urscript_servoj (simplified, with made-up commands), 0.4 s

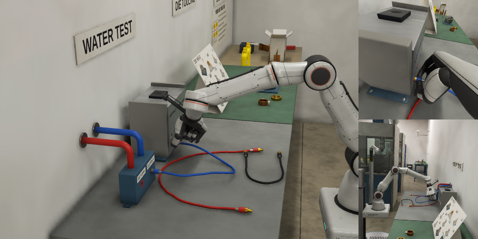R joints -3 25 86 -64 74 113, 750 -107 46, 45 -2 -89, -21 -97 -8, 0, tips 19 52 153, 26 82 156, 9 64 89, -14 61 80, -31 59 73. Torso joints 317. Base. Camera 442 1514 777, 16 -92 -35, -99 -17 -2
servoj([-0.0559, 0.4418, 1.4923, -1.1244, 1.2860, 1.9797])
rq_move(255)
set_thumb([0.019, 0.052, 0.153])
set_index([0.026, 0.082, 0.156])
set_middle([0.009, 0.064, 0.089])
set_ring([-0.014, 0.061, 0.080])
set_little([-0.031, 0.059, 0.073])
set_torso([0.317])
set_base([0.000, 0.000, 0.0000])

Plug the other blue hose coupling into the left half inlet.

servoj([-0.0565, 0.4219, 1.5188, -1.1251, 1.2730, 1.9846])
set_thumb([0.028, 0.080, 0.137])
set_index([0.032, 0.054, 0.138])
set_ring([-0.014, 0.061, 0.079])
set_little([-0.031, 0.060, 0.072])
set_base([0.001, 0.000, 0.0003])
